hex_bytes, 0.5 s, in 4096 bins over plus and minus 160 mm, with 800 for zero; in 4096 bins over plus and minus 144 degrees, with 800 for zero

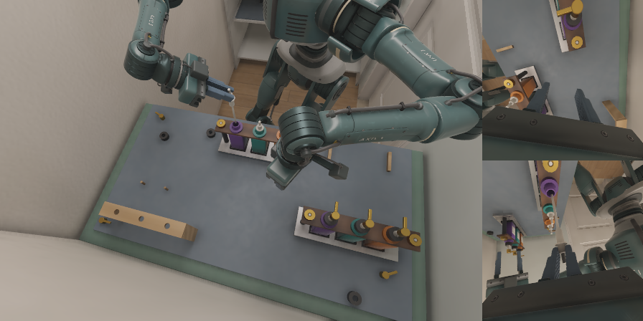R -77 481 394, 78 63 4, -4 -1 100, 12. L 63 537 188, 0 100 0, -68 0 -74, 50. Base. Camera 783, -8 91 40, 100 9 0

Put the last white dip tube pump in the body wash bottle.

9FB7FA99E800800800EF08008008008008008008C4800800800
